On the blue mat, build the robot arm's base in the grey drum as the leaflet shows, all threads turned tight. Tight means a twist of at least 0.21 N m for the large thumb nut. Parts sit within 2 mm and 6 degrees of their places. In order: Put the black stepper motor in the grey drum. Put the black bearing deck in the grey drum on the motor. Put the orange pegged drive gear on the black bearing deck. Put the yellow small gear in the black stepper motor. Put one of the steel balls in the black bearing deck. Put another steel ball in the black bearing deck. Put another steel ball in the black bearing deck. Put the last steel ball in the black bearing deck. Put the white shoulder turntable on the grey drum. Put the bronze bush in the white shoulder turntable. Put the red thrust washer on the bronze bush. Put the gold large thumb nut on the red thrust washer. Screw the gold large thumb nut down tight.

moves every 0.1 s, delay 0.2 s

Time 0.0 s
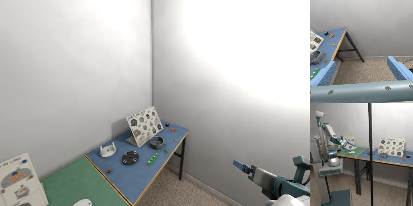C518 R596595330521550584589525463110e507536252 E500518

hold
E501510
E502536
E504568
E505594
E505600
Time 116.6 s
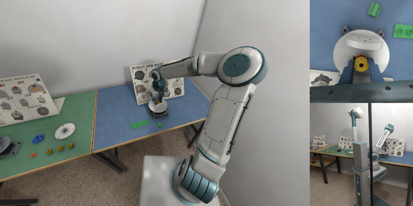C548 R504635374499600501408499461029e558537316 E502548

R500499500500558500500
R500499500500558500500
R500499500500558500500e485495494
R500499500500558500500
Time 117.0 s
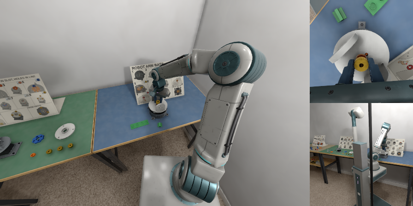C548 R504635374499600501411499545029e550533312 E502548

R500499500500558500500
R500499500500558500500
R500499500500558500500e489498496
R500499500499558500500
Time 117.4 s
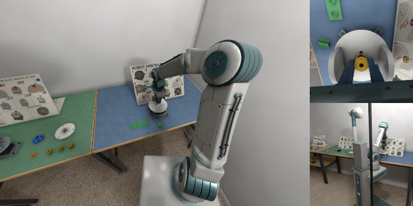C548 R504635374499600501477499597029e543531309 E502548

R500499500499545500500
R500499500500522500500
R500499500500506500500
hold
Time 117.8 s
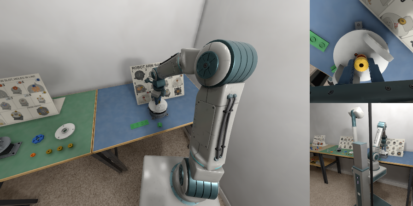C548 R504635374499600501553500585029e538530308 E502548

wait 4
R500498500
hold
hold
R500498500500500500510
R500498500500500500509
hold
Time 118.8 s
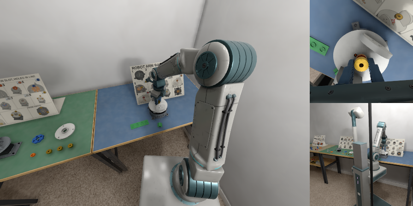C548 R504635374499600501557500582029e538530308 E502548

hold
R501501500500487500500
R500500499500464500500
R500500499500448500500
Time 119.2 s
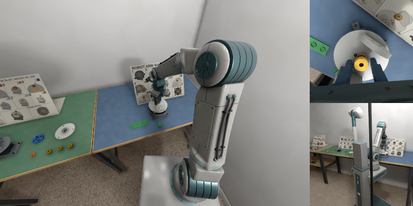C548 R504635374499600501556500583038e538530307 E502548

R500500500500443500500e514503506
R500501500500442500500
R501500500500442500500
R500500500500442500500e515505506
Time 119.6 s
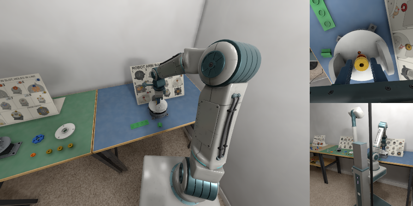C548 R504635374499600501484499599038e542530309 E502548

R500500500500442500500
R500500500500442500500
R500500500500442500500e519507509
R500500500500442500500
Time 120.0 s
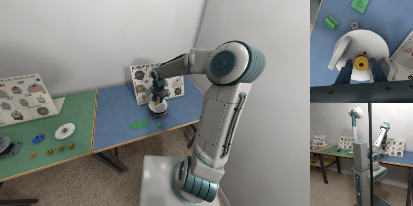C548 R504635374499600501414499551038e548532311 E502548

R501500501500442500500
R500500499500442500500e521512510
R500500499500442500500
R501501500500442500500e522516512
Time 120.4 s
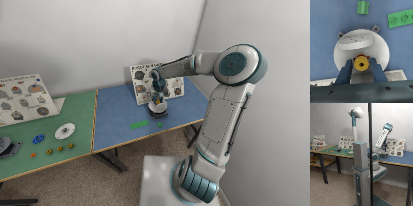C548 R504635374499600501405500468038e556536315 E502548

R500500500500442500500
R499500500500442500500e522519514
R500500500500442500500
R500501500500442500500
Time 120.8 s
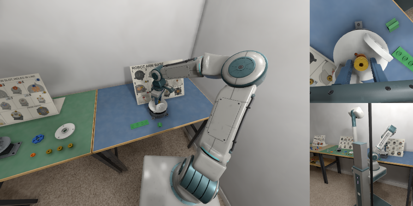C548 R504634374499600501463500407038e565542320 E502548

R500500500500442500500e519523514
R500500500500442500500
R501500500500443500500e517525514
R500500500500442500500
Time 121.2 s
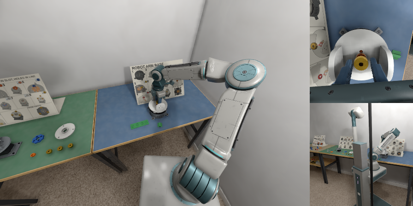C548 R504634374499600500547501412038e574551326 E502548

R500501500500442500500
R500501500500442500500e512525512
R500500500500442500500
R500500500500455500479
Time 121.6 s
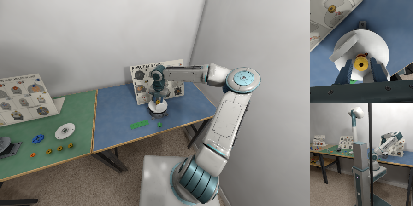C548 R504634374499600501598501478038e581561331 E502548

R500500500500478500500
hold
R500500500
R500500500500513500500e500498499
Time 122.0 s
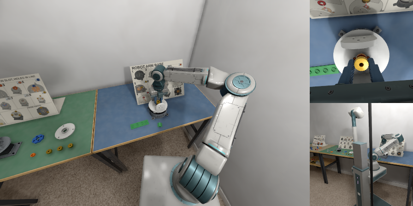C548 R504634374499600501595500530029e584568335 E502548

R500500500500536500500
R500500500500553500500
R500500500500558500500e490476488
R500500500500558500500
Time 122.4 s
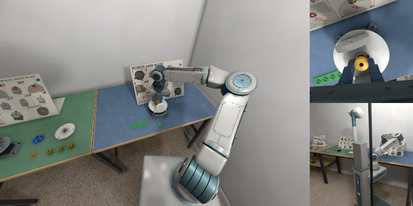C548 R504634374499600501600501496029e583566334 E502548

R500500500500558500500
R500500500500558500500e485476487
R500500500500558499500
R500500500500558499500e481478487
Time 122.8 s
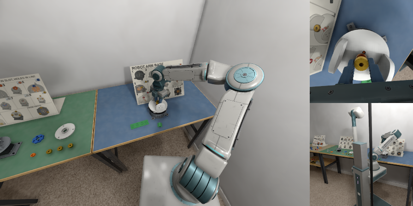C548 R504635374499600501562501421029e577555328 E502548

R500500500500558500500
R500500500500558500500
R500500500500558500500e479481488
R500500500500558500500
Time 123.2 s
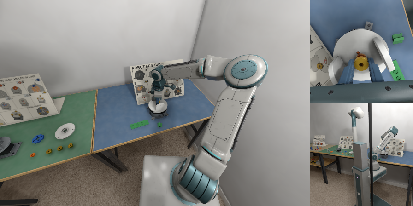C548 R504635374499600501480501402029e570546323 E502548

R500500500499558500500
R500500500499558500500e479487489
R500500500500558500500
R500500500500558500500
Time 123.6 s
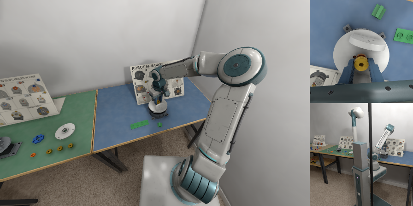C548 R504635374499600501412499452029e560538317 E502548

R500500500500558500500e482492492
R500500500500558500500
R500500500500558500500
R500500500500558500500
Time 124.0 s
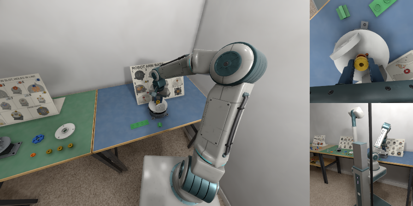C548 R504635374499600501406499535029e552534313 E502548

R500500500499558500500e486496495
R500500500499558500500
R500500500500558500500
R500500500500558499500e488497496
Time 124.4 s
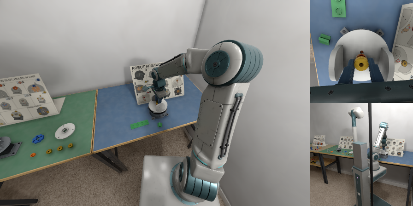C548 R504635374499600501466499594029e544531310 E502548

R500500500500558499500
R500500500500545500500
R500500500500522500500
hold
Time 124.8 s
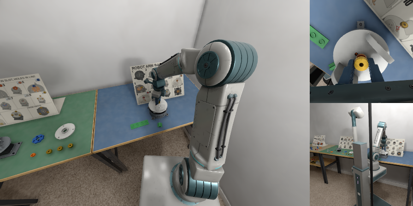C548 R504635374499600501548500588029e539530308 E502548

hold
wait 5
R500500500500500500510
R500500500500500500509
hold
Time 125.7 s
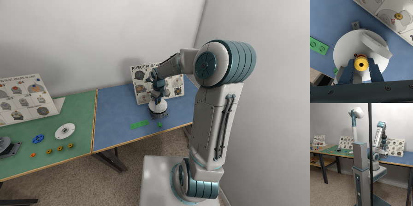C548 R504635374499600501557500582029e538530308 E502548

hold
R500500500500487500500
R500500500500464500500
R500500500500448500500e513503505
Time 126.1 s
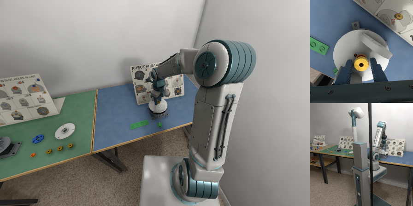C548 R504635374499600501557500582038e538530308 E502548

R500501500500443500500
R501501500500442500500
R500500500500442500500
R500499500500442500500e516505507
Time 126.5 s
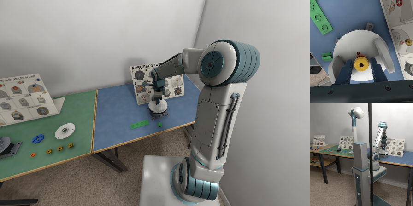C548 R504635374499600501494499600038e542531309 E502548

R500500500500442500500
R501500500500442500500
R500500499499442500500e518508509
R500500500500442500500
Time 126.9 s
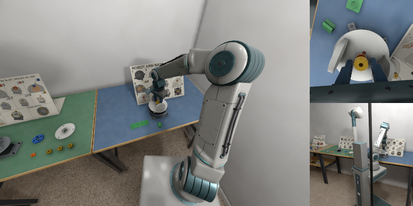C548 R504635374499600501420499560038e548532312 E502548

R500501501500442500500e521511510
R500500499500442500500
R500500500500442500500e522513512
R500500500500442500500
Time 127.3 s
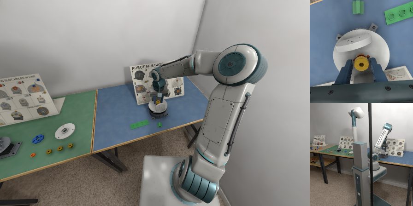C548 R504635374499600501402499478038e556536315 E502548

R500501500500442500500e522517513
R500500500500442500500
R501500500500442500500e521520513
R500500500500442500500
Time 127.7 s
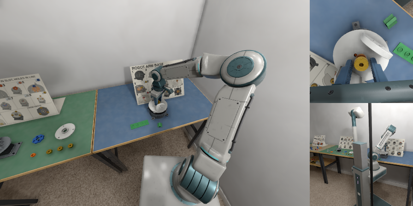C548 R504635374499600501454500411038e566542321 E502548

R500501500500443500500e519523514
R500500500500443500500
R500500500500442500500e517525513
R500500500500442500500
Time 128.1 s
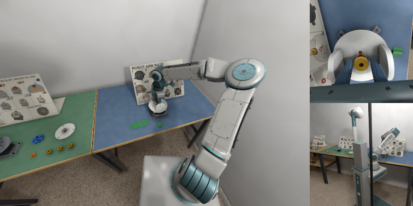C548 R504635374499600500537501407038e574551326 E502548

R500501500500442500500e514525513
R500500500500442500500
R500500500500442500500e511525511
R500500500500455500479
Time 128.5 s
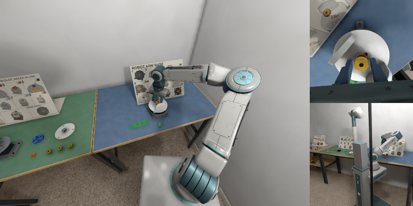C548 R504635374499600500595501468038e581562332 E502548

R500501500500478500500
R500500500
hold
R500500500500513500500
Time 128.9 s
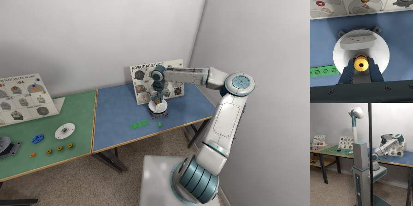C548 R504635374500600501596500530029e584569335 E502548

R500500500500536500500
R500500500500552500500e493479490
R500500500500557500500
R500500500500558500500e489477488
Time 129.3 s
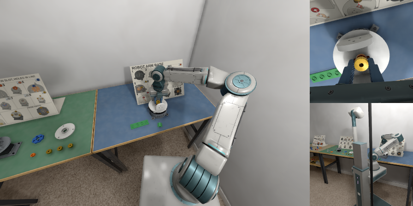C548 R504635374499600501600501506028e582566334 E502548

R500500500500559500500
R500500500500558500500
R500500500500558500500e484477487
R500500500500558499500
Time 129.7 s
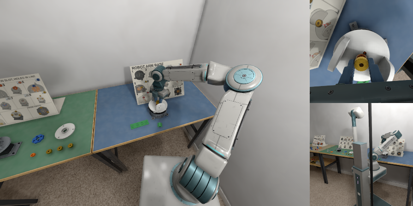C548 R504635374499600500570501428028e578556329 E502548

R500500500500558499500
R500500500500558499500e480480487
R500500500500558500500
R500500500500558500500
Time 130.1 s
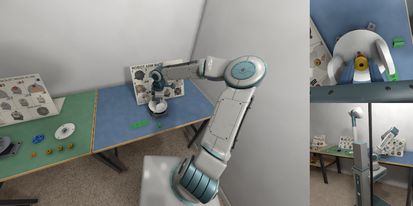C548 R504635374499600501491501400028e570546323 E502548

R500500500500558500500e479484489
R500500500500558500500
R500500500500558500500
R500500500500558500500e480490491
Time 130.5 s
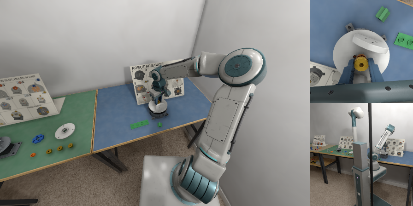C548 R504635374499600501418500442028e561539318 E502548

R500500500500558500500
R500500500499558500500
R500500500499558500500
R500500500500558500500e485495494
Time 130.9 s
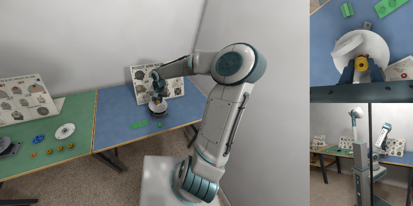C548 R504636374499600501403499525028e552534313 E502548

R500500500500558499500
R500500500500558500500
R500500500500558500500
R500500500500558500500e488498496
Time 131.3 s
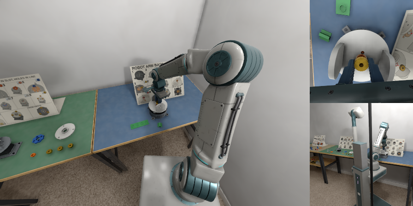C548 R504636374499600501456499590028e545531311 E502548

R500500500500558500500
R500500500500545500500
R500500500500522500500
hold
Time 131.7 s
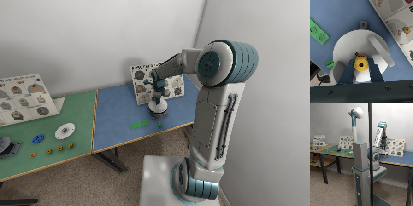C548 R504636374499600501540499592028e539530308 E502548

hold
R500500500500500500510
hold
hold
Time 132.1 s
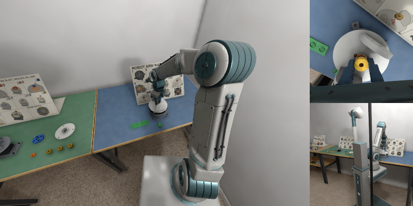C548 R504636374499600501557500582028e538530308 E502548

hold
R500500500500496500500
R500500500500476500500
R500500500500454500500
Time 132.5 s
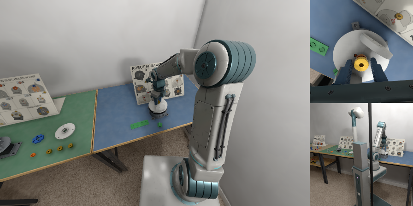C548 R504636374499600501557500582038e538530308 E502548

R501500500500444500500e514503506
R501500500500442500500
R501500500500442500500
R500500500500442500500e515505506
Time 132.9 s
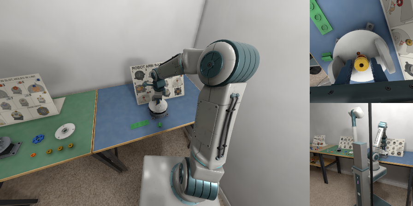C548 R504636374499600501494499600038e541530309 E502548

R500500500500442500500
R500500500500442500500e517507508
R499500500500442500500
R500500500500442500500
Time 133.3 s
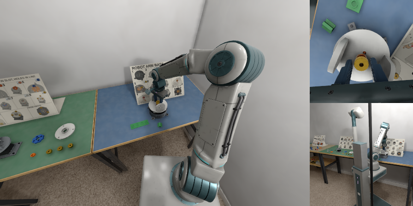C548 R504636374499600501420499560038e547532311 E502548

R500500500500442500500e520510510
R500500499500442500500
R501500500500442500500e522513511
R500500500500442500500
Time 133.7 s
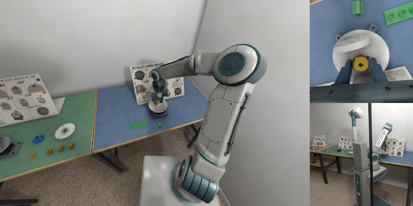C548 R504636374499600501403499478038e555536315 E502548

R500500500500443500500e522516513
R500500500500443500500
R500501500500442500500
R500501500500442500500e521521513
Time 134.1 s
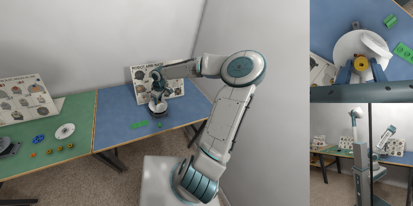C548 R504635374499600500453500412038e565542320 E502548

R500500500500442500500
R501500500500442500500e519524513
R500500500501442500500
R500500500500442500500e516525513
